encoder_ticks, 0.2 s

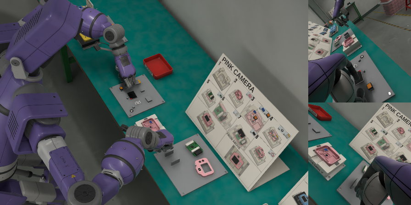R joints 97 92 -73 130 67 -50 32, 439 -311 76, 0 0 -100, 97 24 0, 0, tips 21 44 80, 17 48 125, 6 44 75, -10 40 66. L joints 110 48 -88 105 102 -55 -38, 477 75 35, 0 0 -100, -4 100 0, 10, tips 17 -29 107, 17 -65 108, 7 -43 74, -10 -40 66. Torso joints 342. Base. Camera -6 -1117 1437, 30 57 -76, 89 -46 0
3150,3097,1222,3529,2807,1477,2414,0,21,44,80,17,48,125,6,44,75,-10,40,66,3299,2593,1051,3239,3212,1427,1611,10,17,-29,107,17,-65,108,7,-43,74,-10,-40,66,342,0,0,2048

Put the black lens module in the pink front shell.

3150,3097,1222,3529,2807,1477,2414,0,21,44,80,17,48,125,6,43,75,-10,40,67,3285,2605,1044,3265,3191,1445,1625,10,17,-29,107,17,-65,108,7,-43,74,-10,-40,65,342,0,0,2048
